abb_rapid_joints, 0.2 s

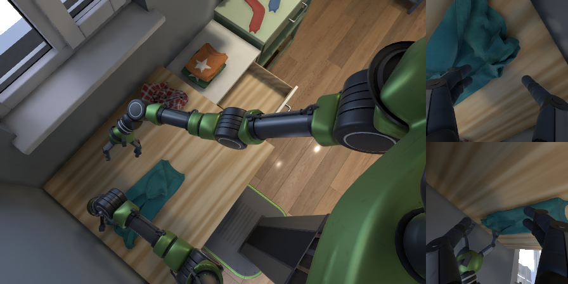R joints -18 31 45 66 -52 115, 618 111 902, -11 46 -88, -54 -77 -33, 90, tips 0 -54 146, 12 53 146, -12 53 146. L joints 4 2 84 -28 -55 -134, 528 293 839, 1 1 -100, 76 64 1, 87, tips 0 53 146, 12 -51 147, -12 -51 147. Torso joints 754. Base. Camera 210 106 1918, 15 -24 -96, -79 -61 3
T_ROB_R: MoveAbsJ [-18.5,31.2,45.0,65.7,-52.3,115.5], vmax, fine, tool0;
T_ROB_R: g_MoveTo 90.2;
T_ROB_R: Set_thumb [0.0,-54.2,145.8];
T_ROB_R: Set_index [11.5,53.1,146.5];
T_ROB_R: Set_middle [-11.5,53.2,146.4];
T_ROB_L: MoveAbsJ [3.6,2.0,84.3,-28.1,-55.2,-133.7], vmax, fine, tool0;
T_ROB_L: g_MoveTo 86.9;
T_ROB_L: Set_thumb [0.0,52.9,145.8];
T_ROB_L: Set_index [11.5,-51.1,147.2];
T_ROB_L: Set_middle [-11.5,-51.0,147.0];
Set_torso [753.5];
Set_base [0.0,0.0,0.0];

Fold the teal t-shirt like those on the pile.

T_ROB_R: MoveAbsJ [-18.5,31.2,45.1,65.7,-52.3,115.5], vmax, fine, tool0;
T_ROB_R: g_MoveTo 90.4;
T_ROB_R: Set_thumb [0.0,-54.4,145.8];
T_ROB_R: Set_index [11.5,53.0,146.8];
T_ROB_R: Set_middle [-11.5,52.9,146.8];
T_ROB_L: MoveAbsJ [2.7,2.5,88.8,-31.3,-65.1,-126.3], vmax, fine, tool0;
T_ROB_L: g_MoveTo 90.1;
T_ROB_L: Set_thumb [0.0,54.4,145.7];
T_ROB_L: Set_index [11.5,-52.8,147.0];
T_ROB_L: Set_middle [-11.5,-52.8,146.8];
Set_base [-0.1,0.0,0.0];
